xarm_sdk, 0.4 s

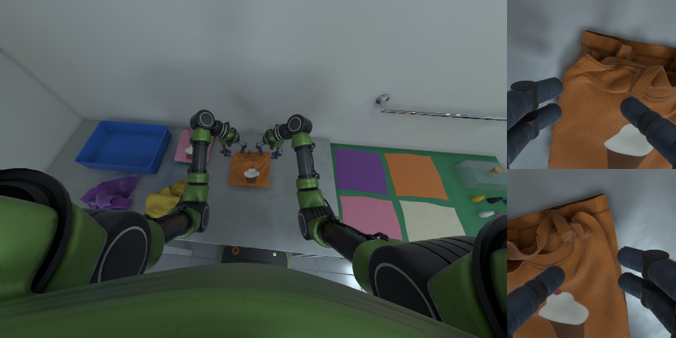R 559 -20 77, -1 15 -99, -11 -98 -15, 42, tips 0 -30 145, 12 29 147, -12 29 147. L 554 134 77, 0 -15 -99, 16 -98 15, 46, tips 0 32 145, 12 -31 147, -12 -31 147. Base. Head 5 62. Camera 99 6 784, 46 4 -88, 9 -100 0
right.set_servo_cartesian([558.8, -20.1, 77.1, -171.3, 1.5, -6.4])
right.set_gripper_position(281)
right.move_thumb(0.0, -30.2, 145.4)
right.move_index(11.5, 28.5, 146.8)
right.move_middle(-11.5, 28.7, 146.9)
left.set_servo_cartesian([553.6, 134.2, 77.5, 171.2, 1.3, 9.0])
left.set_gripper_position(307)
left.move_thumb(0.0, 31.9, 145.3)
left.move_index(11.5, -30.5, 146.7)
left.move_middle(-11.5, -31.1, 146.7)
base.move(0.0, 0.0, 0.0)
head.move(5.1, 62.0)

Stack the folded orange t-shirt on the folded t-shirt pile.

right.set_servo_cartesian([542.1, -19.0, 51.5, -171.2, 0.7, -3.4])
right.set_gripper_position(287)
right.move_thumb(0.0, -30.8, 145.4)
right.move_index(11.5, 29.2, 146.7)
right.move_middle(-11.5, 29.3, 146.8)
left.set_servo_cartesian([527.4, 134.0, 52.3, 171.2, 1.0, 7.8])
left.set_gripper_position(322)
left.move_thumb(0.0, 32.9, 145.3)
left.move_index(11.5, -31.7, 146.6)
left.move_middle(-11.5, -32.4, 146.6)
base.move(0.2, 0.0, 0.0)
